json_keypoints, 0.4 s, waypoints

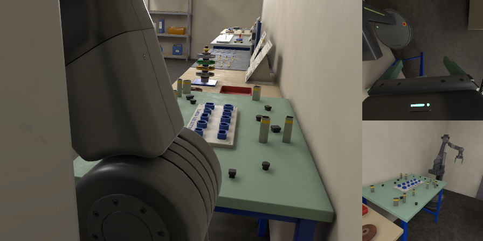R 83 448 305, 0 0 -100, 0 100 0, 110. Base. Camera -186 -119 431, 88 33 -33, 36 -93 3
{"arm": {"points": [83.3, 447.7, 425.3, 83.4, 382.6, 305.4, 83.5, 512.6, 305.2]}, "base": [0.0, 0.0, 0.000]}

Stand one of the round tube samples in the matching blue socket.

{"arm": {"points": [83.1, 448.3, 425.1, 83.2, 383.2, 305.2, 83.2, 513.2, 305.1]}, "base": [-8.1, 36.9, -0.054]}
